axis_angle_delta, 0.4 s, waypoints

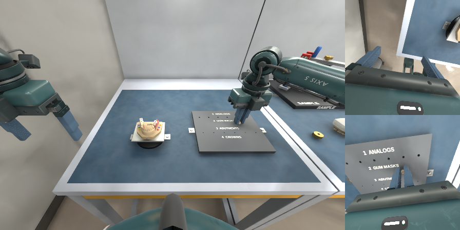R 467 -242 26, 0 0 -100, 12 -99 0, 9. L 311 277 124, 0 0 -100, 0 -100 0, 110. Base. Head 0 40. Camera 114 0 345, 77 0 -64, 0 -100 0

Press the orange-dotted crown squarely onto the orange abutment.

right position: -0.2 1.4 2.8; rotation: 0.05 -0.06 -1.00 1.0; gripper: 0.0
left position: 0.0 0.0 0.0
base: 0.0 0.0 0.0
